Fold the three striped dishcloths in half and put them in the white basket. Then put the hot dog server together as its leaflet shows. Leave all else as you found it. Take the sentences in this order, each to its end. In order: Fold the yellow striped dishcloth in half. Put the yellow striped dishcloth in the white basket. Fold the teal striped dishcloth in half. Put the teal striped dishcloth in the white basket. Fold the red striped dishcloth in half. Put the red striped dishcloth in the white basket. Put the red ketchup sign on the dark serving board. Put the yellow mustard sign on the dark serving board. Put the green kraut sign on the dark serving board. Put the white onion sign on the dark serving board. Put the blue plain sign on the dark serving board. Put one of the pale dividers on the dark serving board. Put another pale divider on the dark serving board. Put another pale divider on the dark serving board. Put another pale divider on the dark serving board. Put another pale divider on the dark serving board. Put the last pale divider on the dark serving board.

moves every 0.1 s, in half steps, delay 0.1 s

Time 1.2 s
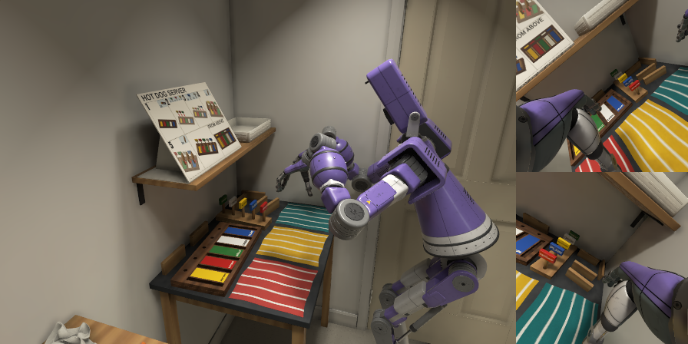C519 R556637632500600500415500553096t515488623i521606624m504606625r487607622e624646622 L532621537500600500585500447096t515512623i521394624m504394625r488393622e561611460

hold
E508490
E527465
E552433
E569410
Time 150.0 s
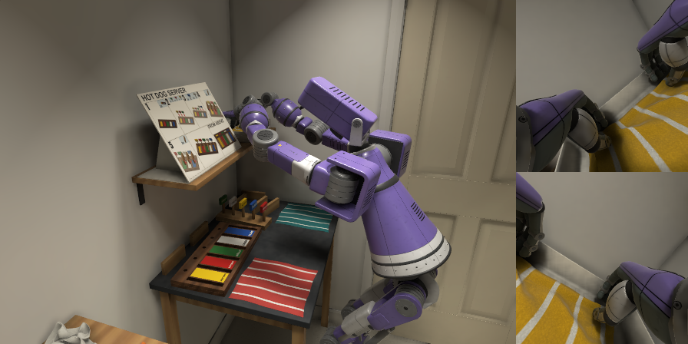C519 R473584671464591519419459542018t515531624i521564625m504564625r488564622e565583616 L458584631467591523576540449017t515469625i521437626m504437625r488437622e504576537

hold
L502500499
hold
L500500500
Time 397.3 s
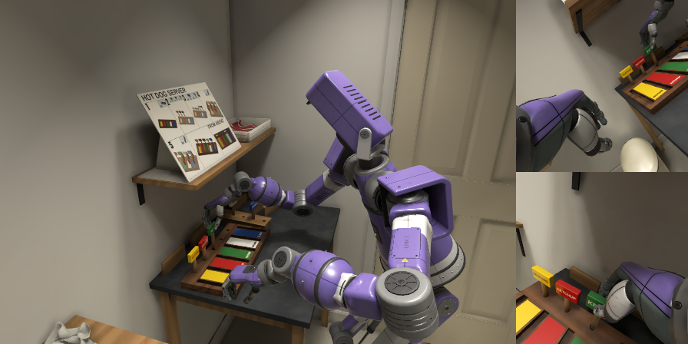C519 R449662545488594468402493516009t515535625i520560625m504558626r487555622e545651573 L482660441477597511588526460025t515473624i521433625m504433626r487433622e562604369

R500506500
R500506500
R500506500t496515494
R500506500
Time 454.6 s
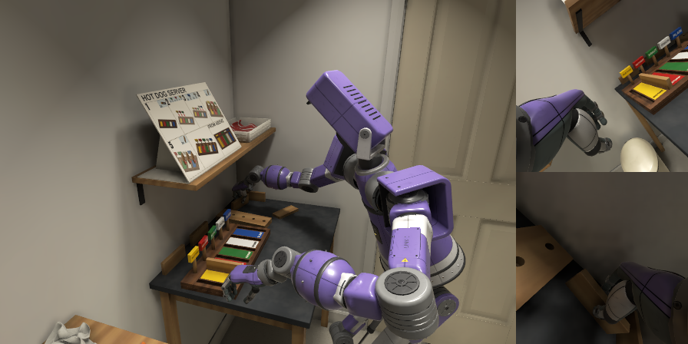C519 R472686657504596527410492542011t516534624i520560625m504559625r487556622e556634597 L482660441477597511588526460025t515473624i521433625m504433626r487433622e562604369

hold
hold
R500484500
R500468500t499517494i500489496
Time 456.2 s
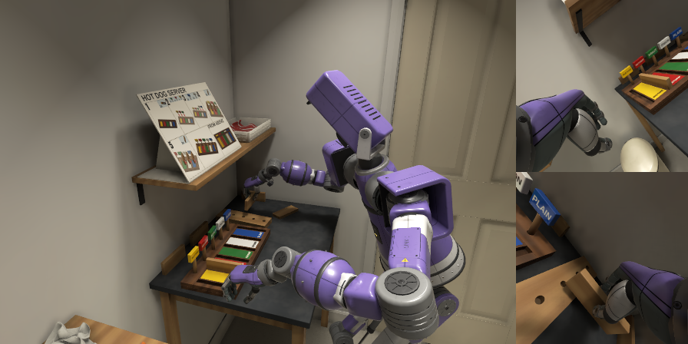C519 R489670629496596527402491517011t517534624i521561626m504558626r487556622e587638600 L482660441477597511588526460025t515473624i521433625m504433626r487433622e562604369

R526498424499482498500
R524498425500482500500
R518500430500482500500
R514500432499482498500
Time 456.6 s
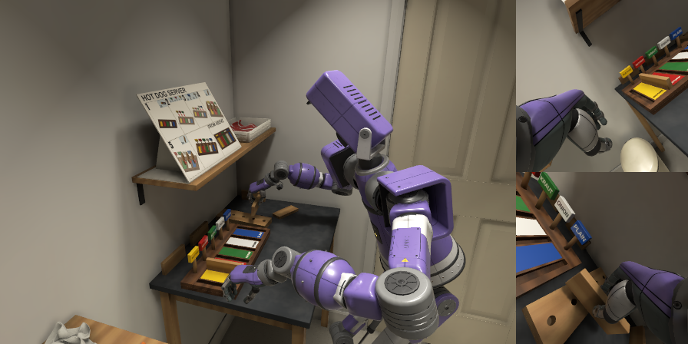C519 R495669613493596526400491504011t517534624i521561626m504558626r487556622e595641597 L482660441477597511588526460025t515473624i521433625m504433626r487433622e562604369

R509500438499482498500t497517494
R504500442500480500500
R498498447500478500500
R496500451499478498500
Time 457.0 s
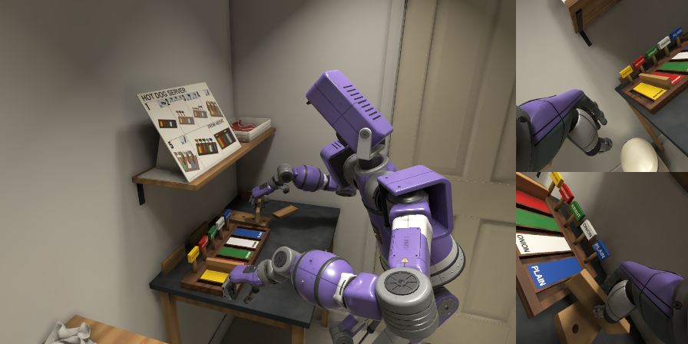C519 R497669599489596526401492490011t516534624i521560626m504558626r487556622e598641596 L482660441477597511588526460025t515473624i521433625m504433626r487433622e562604369

R494500452499478498500
R495500454498476501500
R497498455498476501500
R498500457499476498500
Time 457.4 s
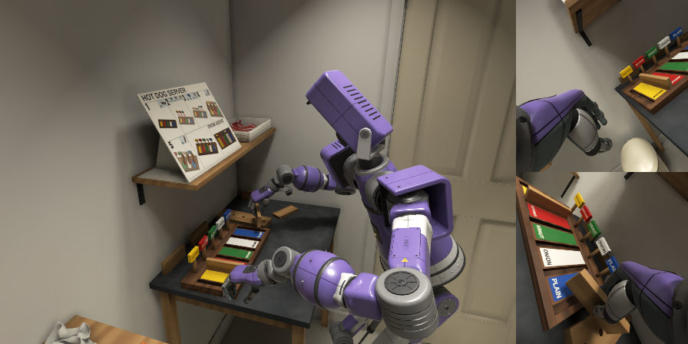C519 R496669587485596523405492471011t516534624i521560626m504558626r487556622e596639598 L482660441477597511588526460025t515473624i521433625m504433626r487433622e562604369

R495500456500474497500
R493500458500474500500
R493500458500474500500
R492500459500474500500
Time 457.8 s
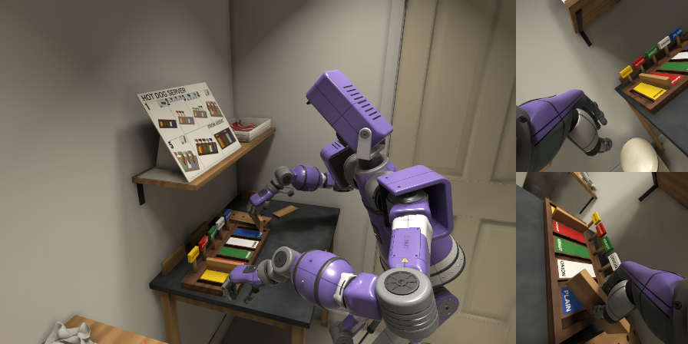C519 R494670577482596520412493453011t516534624i521560626m504558626r487556622e593637601 L482660441477597511588526460025t515473624i521433625m504433626r487433622e562604369

R490500460499472498500
R489500458499472498500e471488511
R487500460500474500500t496517494i499489496e469490508
R486500458500474500500e464488509
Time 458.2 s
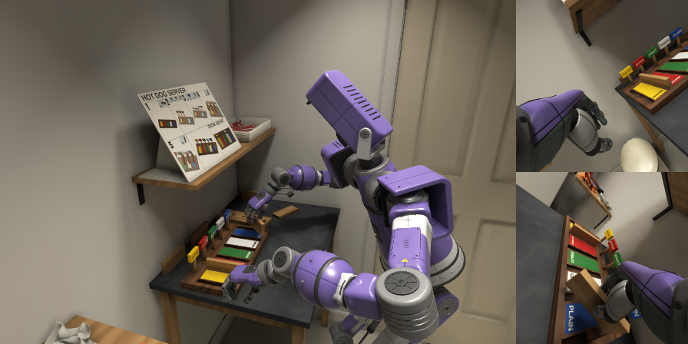C519 R492670568479596516423494436011t516534624i521560626m504558626r487556622e587634603 L482660441477597511588526460025t515473624i521433625m504433626r487433622e562604369

R483500458502474499500e459486508
R482500456499474498500
R479500455499474498500
R478502454500474500500
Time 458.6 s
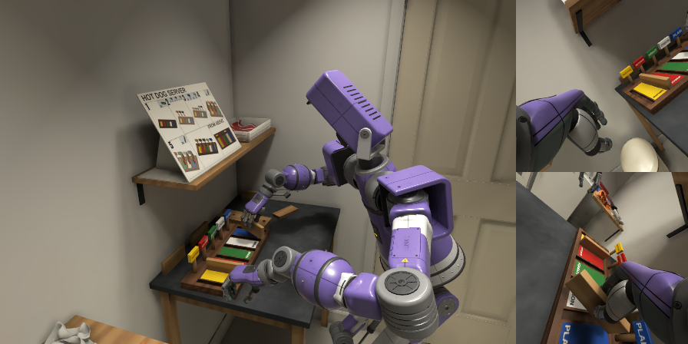C519 R488670558477597512437495422011t515533624i521560625m504558626r487556622e577631604 L482660441477597511588526460025t515473624i521433625m504433626r487433622e562604369

R475502453500476500500
R470504450500476500500
R468508447500476500500
R466512443500476500500
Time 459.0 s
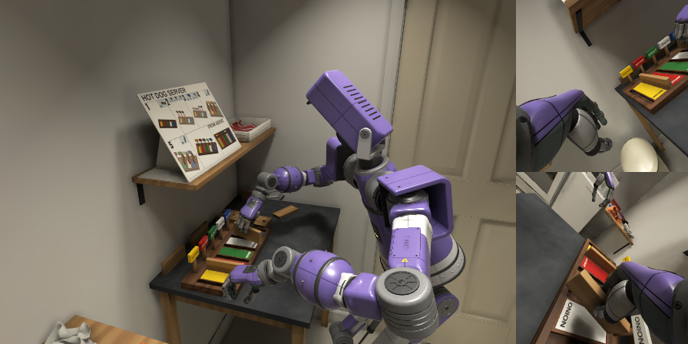C519 R483671549476597509451495413011t515533624i521560625m504558626r487556622e569633602 L482660441477597511588526460025t515473624i521433625m504433626r487433622e562604369

R463516440500478500500
R462518439500478500500
R464518445500480500500
R470514453498484501500
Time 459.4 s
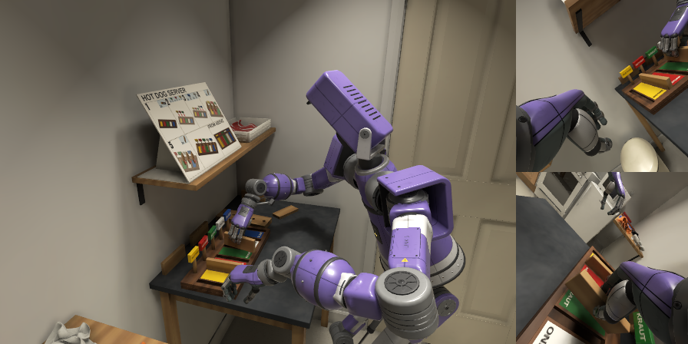C519 R474675535475597504469496405011t515533624i521560625m504558626r487556622e553641590 L482660441477597511588526460025t515473624i521433625m504433626r487433622e562604369

R478510467498488501500
R485508476500492500500
hold
R499500498
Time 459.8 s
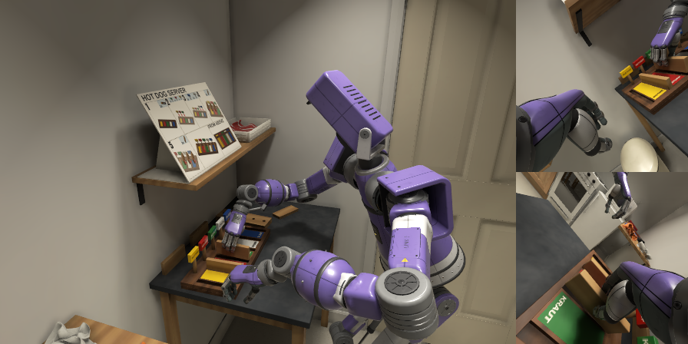C519 R470677528475597502476496403011t515533624i521560625m504558626r487556622e548643586 L482660441477597511588526460025t515473624i521433625m504433626r487433622e562604369

R500498500
Rm500497499r501495498
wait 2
R500500500500498500500
R500502500
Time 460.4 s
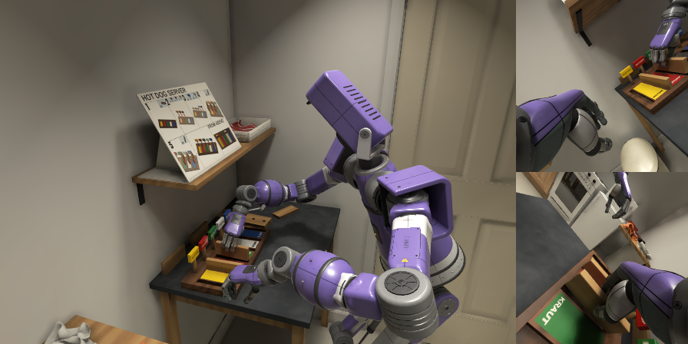C519 R470677528474597502476496403011t515533624i521560625m504559626r488556622e548643586 L482660441477597511588526460025t515473624i521433625m504433626r487433622e562604369

R499502498503496500500
R497502500504492499500
R497502500504492499500
R499504498503492498500
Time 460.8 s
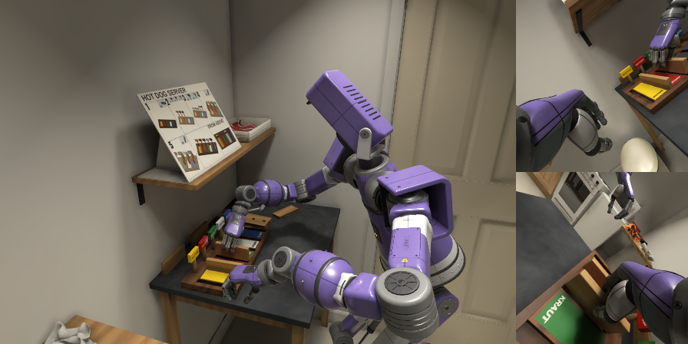C519 R469677528474597503480498402011t515533624i521560625m504559626r488556622e547643585 L482660441477597511588526460025t515473624i521433625m504433626r487433622e562604369

R499506498
R497506500
R500506500501500502500
R501504502
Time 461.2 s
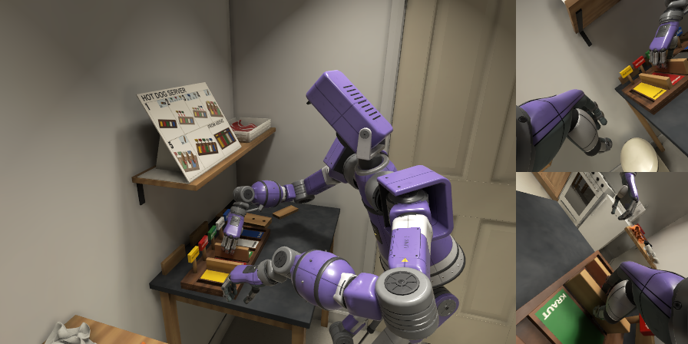C519 R469679528475597503483499401011t515533624i521560625m504559626r488556622e546643584 L482660441477597511588526460025t515473624i521433625m504433626r487433622e562604369

R501504502
R500506500
R500506500
R500506500
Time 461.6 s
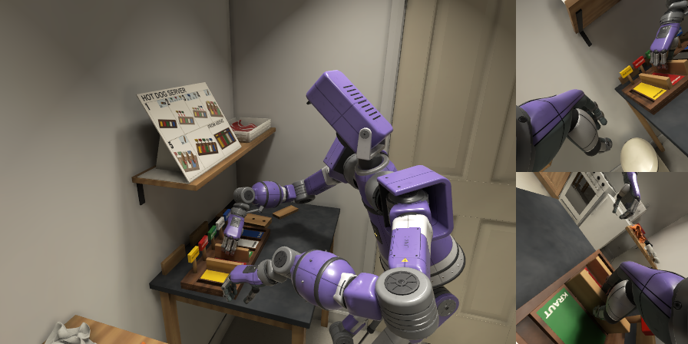C519 R469680528475597504483499401011t515533624i521560625m504559626r488556622e546643584 L482660441477597511588526460025t515473624i521433625m504433626r487433622e562604369

R500506500
R500508500
R500508500
R500506500
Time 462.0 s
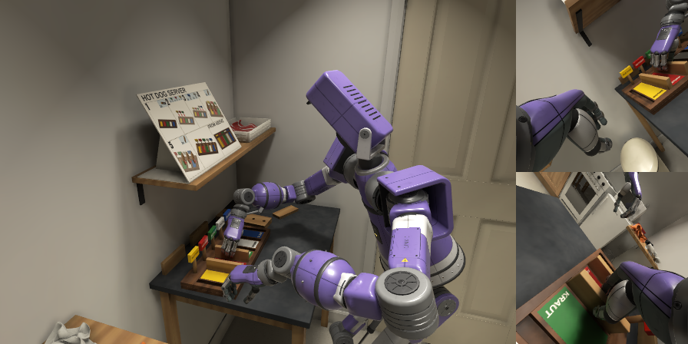C519 R469681528475597504483499401011t515533624i521560625m504559626r488556622e547643584 L482660441477597511588526460025t515473624i521433625m504433626r487433622e562604369

R500506500
R500506500
R500506500
R500508500
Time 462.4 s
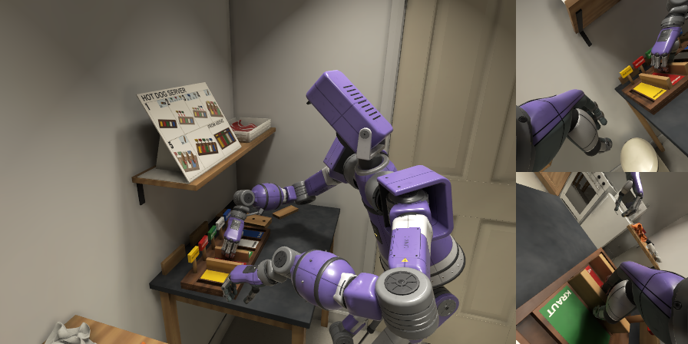C519 R469682528475597504483499401011t515533624i521560625m504559626r488556622e547644584 L482660441477597511588526460025t515473624i521433625m504433626r487433622e562604369

R500508500
R500500500
hold
hold
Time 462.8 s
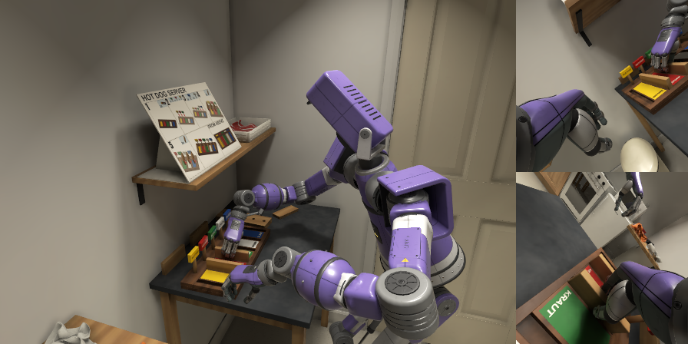C519 R469682528475597504483499401011t515533624i521560625m504559626r488556622e547644584 L482660441477597511588526460025t515473624i521433625m504433626r487433622e562604369

hold
R500500500
hold
Rt499509497i500494498m500499499r500497498
Rt500501500i500499500m500499500r500499500
Rt500499500i500501500m500501500r500501500
Rt500499500i500502500m500502500r500502500
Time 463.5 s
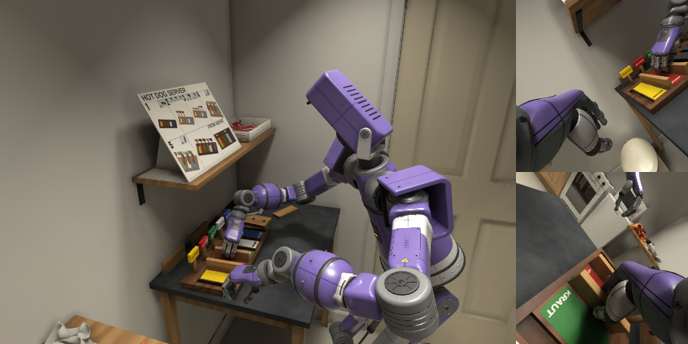C519 R469682528475597504483499401014t515531625i521561625m504559626r487557622e547644584 L482660441477597511588526460025t515473624i521433625m504433626r487433622e562604369

Rt500499500i500502500m500503500r500503500
Rt500498500i500503500m500503500r500503500
Rt500494500i500507500m500508500r500510500
Ri500505500r500510500
hold
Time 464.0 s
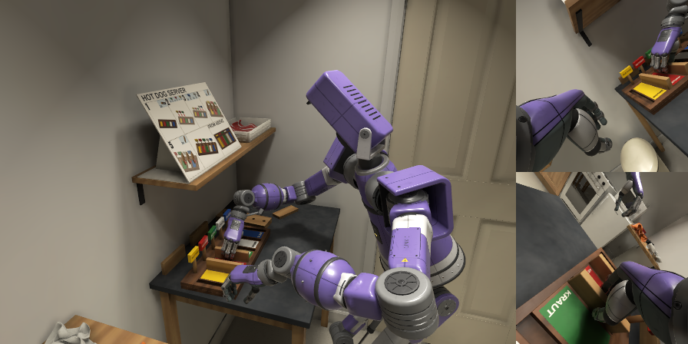C519 R469682528475597504483499401024t515527625i521567625m504566626r487564622e547644584 L482660441477597511588526460025t515473624i521433625m504433626r487433622e562604369

hold
hold
hold
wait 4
R500486500t500497500i500504500m500503500r500503500
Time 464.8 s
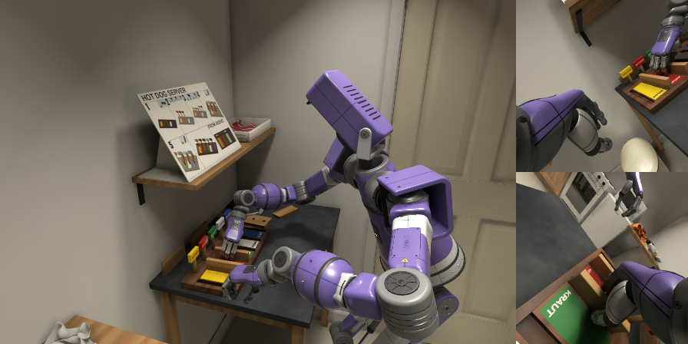C519 R469682528475597504483499401028t515525625i521568625m504569626r487569622e547644584 L482660441477597511588526460025t515473624i521433625m504433626r487433622e562604369

R500470500t500491500i500510500m500509500r500509500
R502456503t500486500i500514500m500514500r500513500
R507452512t500483500i500516500m500516500r500514500
R520460527499508496500t500487500i500512500m500512500r500512500
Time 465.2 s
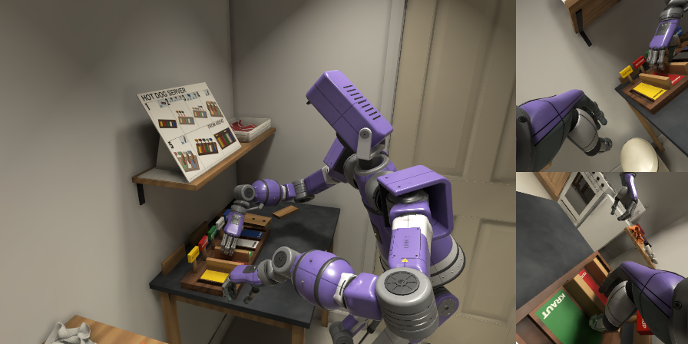C519 R470674529474597504483499401057t515511625i521583626m504583626r487582622e546641586 L482660441477597511588526460025t515473624i521433625m504433626r487433622e562604369

R536474545498516491500
R547484560498522491500
R553490568497526490500
R546494565497526490500
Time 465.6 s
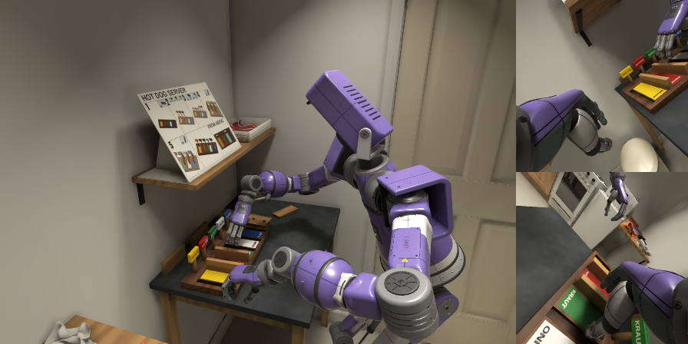C519 R478670539480598506470499404070t515504625i521589626m504589626r487590622e553637593 L482660441477597511588526460025t515473624i521433625m504433626r487433622e562604369

R537498560497526492500
R530500557498526494500
R526500553498526494500
R525502551497526492500
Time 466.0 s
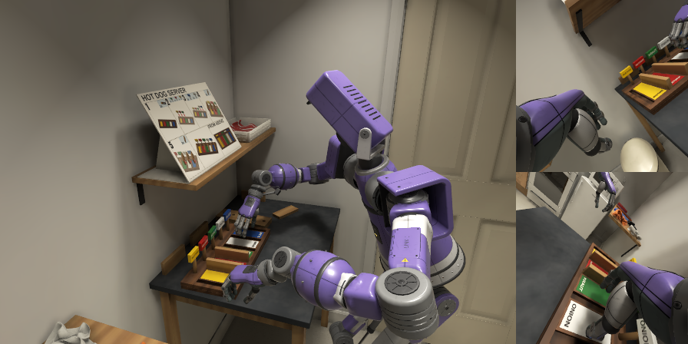C519 R487669553488599507450500414071t515504625i521589626m504589626r487590622e568627605 L482660441477597511588526460025t515473624i521433625m504433626r487433622e562604369

R522502551495528494500
R523500551496528495500
R521500549498528494500
R520502547498530494500
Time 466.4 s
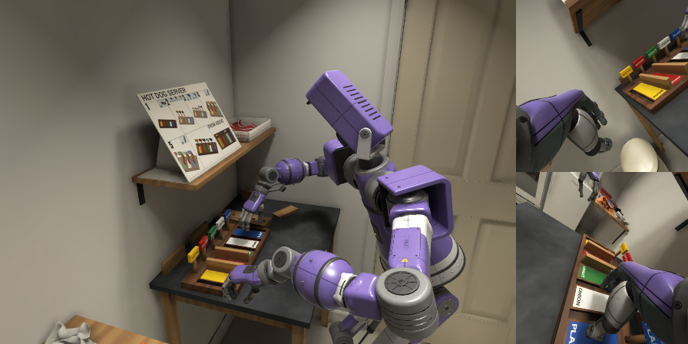C519 R492669564493600506433500426071t515504625i521589626m504589626r487590622e578622609 L482660441477597511588526460025t515473624i521433625m504433626r487433622e562604369

R519502549496530495500
R521502549496530495500
R520500547498530497500
R519500546498528497500
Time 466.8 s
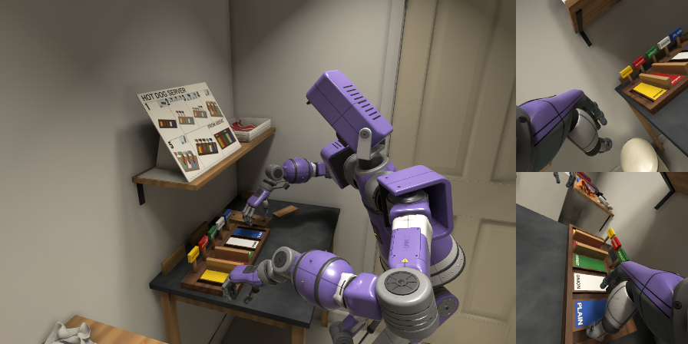C519 R496670575497600504418500443071t515504625i521589626m504589626r487590622e587626607 L482660441477597511588526460025t515473624i521433625m504433626r487433622e562604369

R520502547498530497500
R523502548498530497500
R525502547496530498500
R525502547496530498500
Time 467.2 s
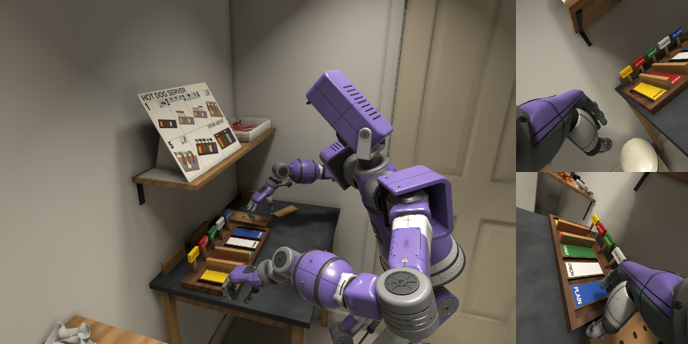C519 R501670585500600501407500463071t515504625i521589626m504589626r487590622e596630604 L482660441477597511588526460025t515473624i521433625m504433626r487433622e562604369

R526502548497530500500
R526500548497528500500
R529500549497528500500
R530502547497528500500
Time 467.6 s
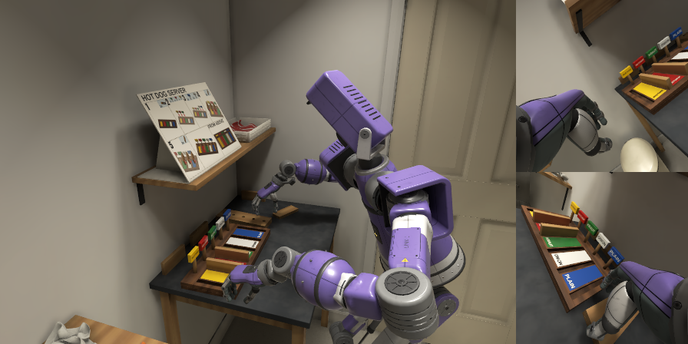C519 R507670595500600498401499484071t515504625i521589626m504589626r487590622e604633600 L482660441477597511588526460025t515473624i521433625m504433626r487433622e562604369

R531502549497530500500
R530502547497528500500
R531504549497528500500
R534504549497530500500
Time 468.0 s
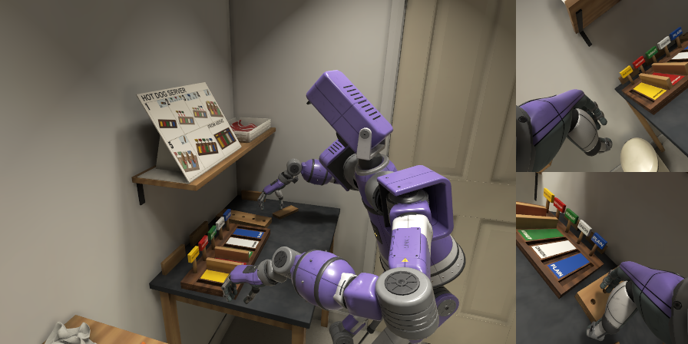C519 R513670604499600496400499504071t515504625i521589626m504589626r487590622e609635597 L482660441477597511588526460025t515473624i521433625m504433626r487433622e562604369

R533504548498530501500
R532504546498528501500
R533504548497528500500
R535506547497530500500
